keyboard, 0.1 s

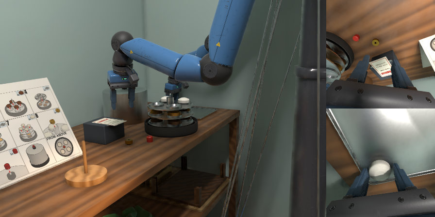R 32 376 1757, -14 99 10, -59 0 -81, 57. L -153 235 1135, -10 96 26, -94 0 -34, 52. Base. Camera 398, -1 22 98, 100 4 0

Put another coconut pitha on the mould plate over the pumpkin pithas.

R> x16
